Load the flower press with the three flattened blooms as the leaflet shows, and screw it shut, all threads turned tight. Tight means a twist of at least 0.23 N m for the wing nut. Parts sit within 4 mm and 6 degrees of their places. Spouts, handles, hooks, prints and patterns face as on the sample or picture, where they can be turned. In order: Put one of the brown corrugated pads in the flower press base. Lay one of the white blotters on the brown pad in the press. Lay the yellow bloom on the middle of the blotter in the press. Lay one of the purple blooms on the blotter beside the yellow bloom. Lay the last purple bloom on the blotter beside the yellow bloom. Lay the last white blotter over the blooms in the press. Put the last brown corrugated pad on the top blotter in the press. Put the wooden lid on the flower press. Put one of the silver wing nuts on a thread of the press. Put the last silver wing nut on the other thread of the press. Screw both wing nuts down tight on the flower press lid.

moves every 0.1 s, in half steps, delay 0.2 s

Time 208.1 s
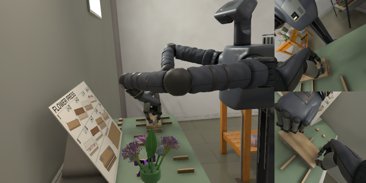C513 R511587533500600500401500487007t515530624i516562626m506544574r490540566l478539560e549515614 L511587494500600500401500487007t515469624i515438625m507456574r490460566l479461560e530532432

R500478500500456500500 L502476499498454501500
R502472499500424500500t501503499i500499500e548490557 L500472500500422500500
R502480499500414500500t500503500e550494556 L500482500501414502500t501490498i501509498m500500499r500500499l500500499
R500494500500414500500t499502500i500497500e541494543 L502494499501416502500t500498500i500502500m500501500r501500500l500501500
R500500500500420500500 L502498499502422499500t501492498i501507498m500500499r500500499l500500499
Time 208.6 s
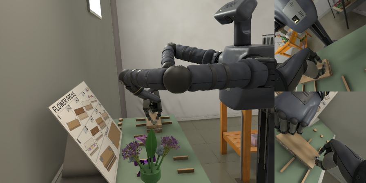C513 R511583533500600500403500475010t516529625i515565625m506544574r490540566l478539560e552514616 L511583494500600500403500474010t515471624i515435625m507456574r490460566l479461560e531530429

R498498501500430500500i500499500 L499500498502428499500t499503501i499497501m499500500l501500500e529490439
R498500501497434499500 L500500500500432500500r500500501
R500500500497434499500e497542509 L500498500500434500500m500500501r500500501l500500501
R500500500500432500500e487568506 L500500500500434500500
R500500500500430500500e482580498 L500500500500432500500t500501500
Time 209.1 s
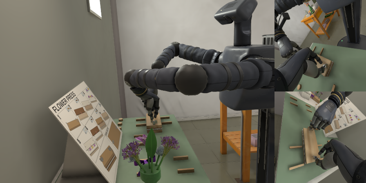C513 R511582533500600500443500418007t515531625i515563625m506544574r490540566l478539560e558515623 L511582494500600499445500416004t515467624i516439625m506456574r490460565l479461559e538528412

R500502500500424500500 L500500500501426502500
R500500500500418500500 L500500500501420502500e532444472
R502498499498424501500e463530462 L502498499502424499500
R502500499498432501500 L503498501502432499500
R501502502500436500500 L501500502500438500500
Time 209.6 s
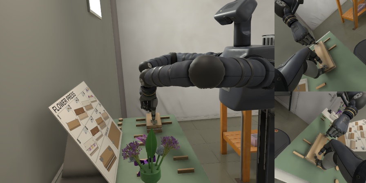C513 R510582533501600500509500400007t515531625i515563626m506544574r490540566l478539560e552530620 L511582494500600499510499401007t515469624i515437625m507456574r490460566l478461560e546519401

R498500501501438502500 L501500502500438500500e505480504
R498500501501436502500e468498452 L500500500500436500500e494524499
R499500498500434500500 L499500498500432500500e484550498
R499500498500426500500e464490440 L497498499500424500500
R500502500501414502500 L498498501500412500500e464510543
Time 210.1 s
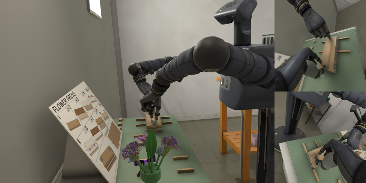C513 R511582534500600499565500424007t515531625i515563626m506544574r490540566l478539560e543534609 L511582494500600500565499424007t515469624i515437625m507456574r490460566l478461560e549511401

R501500502501408502500e469484429 L499498503500406500500
R500500500500406500500e473468427 L499500503498406501500
R499498498500434500500e485460450 L498500501498432501500
R500500500501472502500 L500500500498470501500
L502500499
